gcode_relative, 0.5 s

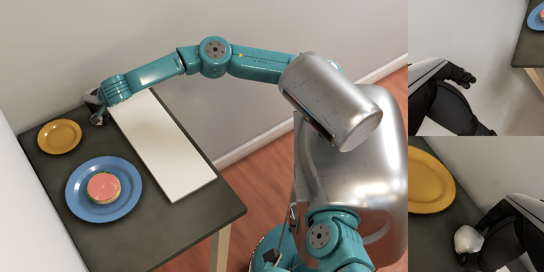R 753 -187 16, 0 -1 -100, 79 -61 1, 19, tips 15 21 124, 15 67 125, 7 43 72. L 377 442 268, 0 0 -100, -100 0 0, 96, tips 15 12 123, 21 -106 124, 4 -106 125. Base. Camera 358 676 1156, 5 -58 -81, -100 -9 0

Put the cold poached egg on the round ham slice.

T1 G91 G1 X0.0 Y-0.1 Z12.4 A0.0 B0.0 C0.0 S0.7
T1 M100 (thumb) -0.1 1.3 -0.3
T1 M100 (index) -0.1 -1.0 0.0
T1 M100 (middle) 0.0 0.0 -1.9
